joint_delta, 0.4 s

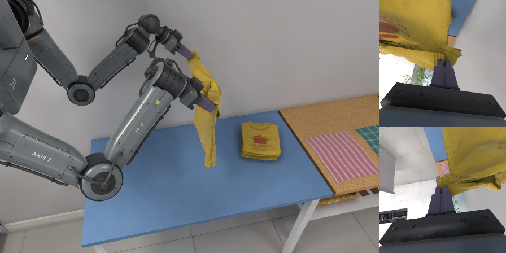R joints 38 9 -32 99 -73 -86 105, 603 -59 1347, 70 0 -71, 0 100 0, 4. L joints 16 -7 9 113 16 -83 -27, 602 291 1346, 71 -1 -71, 0 100 0, 4. Torso joints 777. Base. Camera 427 -716 1895, 12 72 -68, 98 -19 -4

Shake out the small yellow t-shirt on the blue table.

R500503497502511502491496 L501502499499501500502497 B500500500
